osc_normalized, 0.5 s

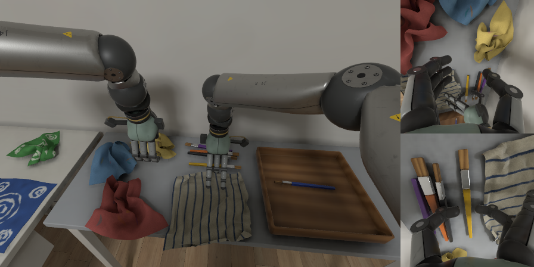R 598 -9 10, -4 -1 -100, -100 1 4, 25, tips 0 -22 128, 23 103 129, 0 21 131, -23 101 130. L 552 191 132, 26 1 -97, 97 -2 26, 60, tips 0 40 145, 23 -38 147, 0 -38 147, -23 -38 147. Base. Camera 138 9 551, 75 7 -65, 9 -100 0

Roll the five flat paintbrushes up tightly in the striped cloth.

[0.001, -0.001, 0.020, 0.000, 0.000, 0.000, 0.73, 0.000, 0.036, 0.007, 0.000, 0.000, 0.000, 0.000, -0.029, -0.001, 0.000, 0.000, 0.000, 0.000, 0.000, 0.000, 0.000, 0.000, 0.000, 0.05, 0.000, 0.000, 0.000, 0.000, 0.000, 0.000, 0.000, 0.000, 0.000, 0.000, 0.000, 0.000, 0.000, 0.000, 0.000]
